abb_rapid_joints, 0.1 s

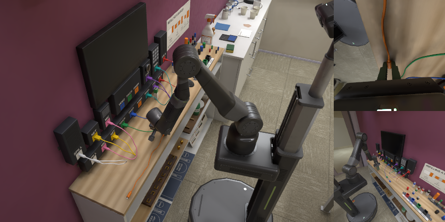R joints -17 50 108 -37 39 148, 464 -21 18, -6 -42 -91, 99 -15 0, 11. Torso joints 523. Base. Camera 196 971 1113, 18 -72 -67, -97 -25 0
MoveAbsJ [-16.7,49.8,108.4,-37.2,39.2,148.2], vmax, fine, tool0;
g_MoveTo 11.0;
Set_torso [523.0];
Set_base [0.0,0.0,0.0];

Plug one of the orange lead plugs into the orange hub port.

MoveAbsJ [-16.8,48.8,108.4,-36.4,40.0,147.3], vmax, fine, tool0;
g_MoveTo 0.0;
Set_base [0.0,-0.2,0.0];
